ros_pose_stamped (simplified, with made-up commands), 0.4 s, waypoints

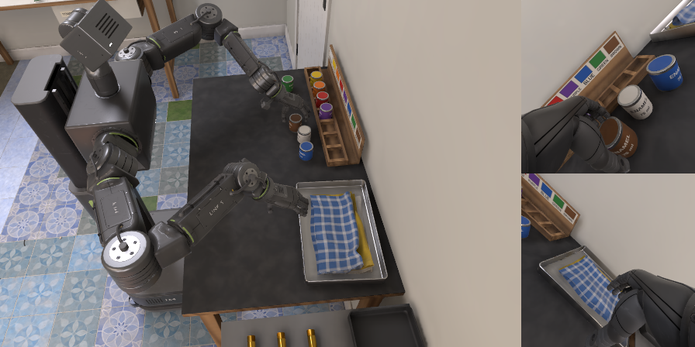R 500 -291 151, 5 0 -100, 100 0 5, 72, tips 13 -3 104, 17 82 105, 3 82 105, -11 82 102, -23 82 89. L 589 152 45, 9 -1 -100, -99 14 -9, 65, tips 12 0 104, 18 -78 105, 3 -77 105, -11 -78 102, -23 -78 90. Base. Camera 431 -829 998, 1 62 -79, 100 -8 -5
right_pose: {position: {x: 0.4997, y: -0.2912, z: 0.1509}, orientation: {x: 0.708, y: 0.706, z: 0.018, w: 0.020}}
right_gripper: {position: 0.0722}
right_thumb: {thumb_x: 0.0126, thumb_y: -0.0029, thumb_z: 0.1042}
right_index: {index_x: 0.0174, index_y: 0.0817, index_z: 0.1052}
right_middle: {middle_x: 0.0032, middle_y: 0.0820, middle_z: 0.1051}
right_ring: {ring_x: -0.0107, ring_y: 0.0820, ring_z: 0.1022}
right_little: {little_x: -0.0229, little_y: 0.0824, little_z: 0.0887}
left_pose: {position: {x: 0.5887, y: 0.1519, z: 0.0453}, orientation: {x: -0.655, y: 0.755, z: -0.034, w: 0.028}}
left_gripper: {position: 0.0648}
left_thumb: {thumb_x: 0.0123, thumb_y: -0.0003, thumb_z: 0.1043}
left_index: {index_x: 0.0175, index_y: -0.0779, index_z: 0.1054}
left_middle: {middle_x: 0.0031, middle_y: -0.0775, middle_z: 0.1054}
left_ring: {ring_x: -0.0106, ring_y: -0.0778, ring_z: 0.1023}
left_little: {little_x: -0.0231, little_y: -0.0785, little_z: 0.0904}
base: {forward: 0.0000, left: 0.0000, turn_left: 0.000}

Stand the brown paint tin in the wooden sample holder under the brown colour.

right_pose: {position: {x: 0.4993, y: -0.2912, z: 0.1510}, orientation: {x: 0.708, y: 0.706, z: 0.018, w: 0.017}}
right_gripper: {position: 0.0735}
right_thumb: {thumb_x: 0.0126, thumb_y: -0.0037, thumb_z: 0.1042}
right_index: {index_x: 0.0172, index_y: 0.0825, index_z: 0.1052}
right_middle: {middle_x: 0.0033, middle_y: 0.0821, middle_z: 0.1050}
right_ring: {ring_x: -0.0108, ring_y: 0.0820, ring_z: 0.1022}
right_little: {little_x: -0.0228, little_y: 0.0825, little_z: 0.0887}
left_pose: {position: {x: 0.5877, y: 0.1518, z: 0.0400}, orientation: {x: -0.649, y: 0.760, z: -0.033, w: 0.029}}
left_gripper: {position: 0.0628}
left_thumb: {thumb_x: 0.0123, thumb_y: -0.0033, thumb_z: 0.1043}
left_index: {index_x: 0.0175, index_y: -0.0754, index_z: 0.1054}
left_middle: {middle_x: 0.0031, middle_y: -0.0751, middle_z: 0.1054}
left_ring: {ring_x: -0.0106, ring_y: -0.0753, ring_z: 0.1023}
left_little: {little_x: -0.0231, little_y: -0.0758, little_z: 0.0908}
base: {forward: 0.0000, left: 0.0004, turn_left: 0.000}
